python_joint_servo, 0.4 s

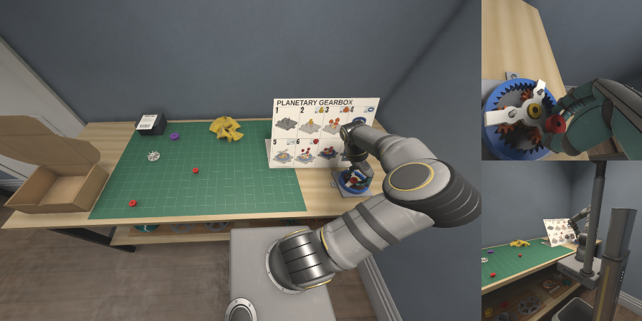R joints -103 -34 -126 101 -59 87 137, 326 -307 65, 1 0 -100, -78 -63 -1, 26, tips 13 19 104, 20 58 105, 5 58 105. Torso joints 452. Base. Camera 14 155 616, 61 -2 -79, -4 -100 0
arm.servo_j([-1.790, -0.600, -2.195, 1.759, -1.030, 1.515, 2.391])
arm.gripper.move(0.026)
arm.move_thumb(0.013, 0.019, 0.104)
arm.move_index(0.020, 0.058, 0.105)
arm.move_middle(0.005, 0.058, 0.105)
torso.move(0.452)
base.move(0.000, 0.000, 0.000)

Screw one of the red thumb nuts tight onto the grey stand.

arm.servo_j([-1.256, -0.239, -1.892, 2.195, -1.171, 0.709, 1.636])
arm.gripper.move(0.029)
arm.move_thumb(0.013, 0.018, 0.104)
arm.move_index(0.020, 0.060, 0.105)
arm.move_middle(0.005, 0.060, 0.105)
